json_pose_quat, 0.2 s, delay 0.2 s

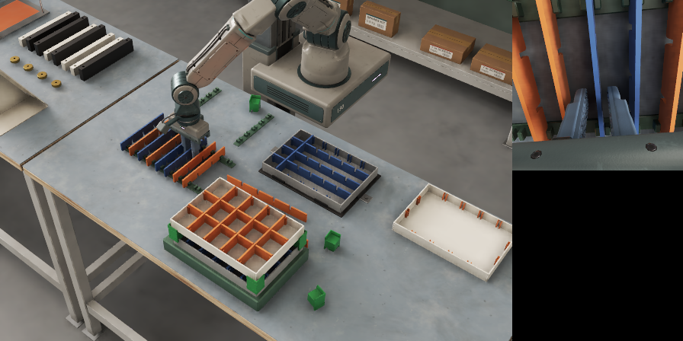R -44 -489 22, 1 0 -100, -100 -1 -1, 20. Base. Camera 1010 -1481 1345, -46 55 -70, 77 63 0
{"arm": {"position": [-0.044, -0.489, 0.022], "rotation": [0.005, -0.712, 0.702, -0.004], "gripper": 0.020}, "base": [0.000, 0.000, 0.000]}

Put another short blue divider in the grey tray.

{"arm": {"position": [-0.044, -0.488, 0.022], "rotation": [0.006, -0.712, 0.702, -0.005], "gripper": 0.000}}
